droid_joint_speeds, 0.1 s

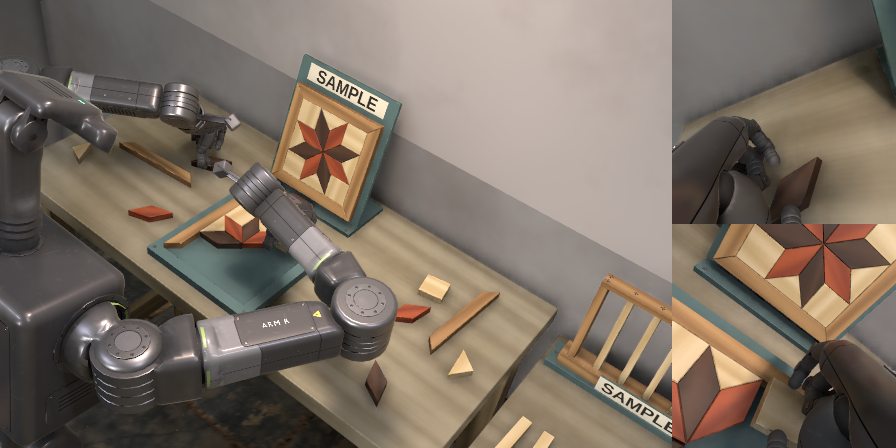R joints 101 36 -86 113 -124 85 -102, 535 -90 42, 0 2 -100, 100 -1 0, 26, tips 16 19 107, 16 76 108, 6 45 64, -10 43 57, -22 42 52. L joints 104 40 -93 94 56 -80 82, 628 202 23, 1 -3 -100, -92 -38 0, 24, tips 16 -20 107, 16 -74 108, 6 -44 74, -10 -40 66, -22 -39 60. Torso joints 166. Base. Camera -311 -770 1074, 62 41 -67, 63 -77 10

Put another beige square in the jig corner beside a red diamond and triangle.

[-0.09, 0.08, 0.02, 0.00, 0.01, -0.13, -0.01, 0.88, 0.000, 0.000, 0.000, 0.000, 0.000, 0.000, 0.000, 0.000, 0.000, 0.000, 0.000, 0.000, 0.000, 0.000, 0.000, -0.11, 0.02, -0.02, 0.00, -0.08, 0.13, -0.03, 0.75, 0.000, 0.000, 0.000, 0.000, 0.000, 0.000, 0.000, 0.000, 0.000, 0.000, 0.000, 0.000, 0.000, 0.000, 0.000, 0.000, 0.000, 0.000, 0.00]
